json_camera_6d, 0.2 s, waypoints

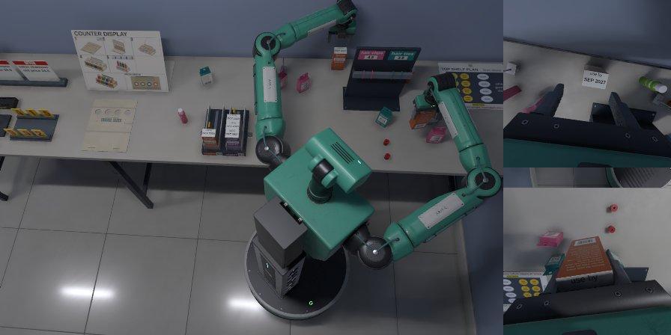R 676 -207 1599, 6 40 91, -99 12 1, 57. L 392 -573 1816, 6 28 96, 99 6 -8, 76. Base. Camera 1658, -6 -40 -91
{"right": {"position": [0.676, -0.207, 1.599], "rotation": [0.106, 0.908, -0.406, -0.992, 0.122, 0.014], "gripper": 0.057}, "left": {"position": [0.392, -0.573, 1.816], "rotation": [0.077, -0.959, 0.272, 0.995, 0.056, -0.083], "gripper": 0.076}, "base": [0.000, 0.000, 0.000]}

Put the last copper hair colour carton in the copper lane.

{"right": {"position": [0.676, -0.207, 1.599], "rotation": [0.116, 0.903, -0.413, -0.991, 0.132, 0.011], "gripper": 0.054}, "left": {"position": [0.409, -0.570, 1.846], "rotation": [0.093, -0.960, 0.263, 0.993, 0.070, -0.094], "gripper": 0.076}, "base": [0.000, -0.001, -0.001]}
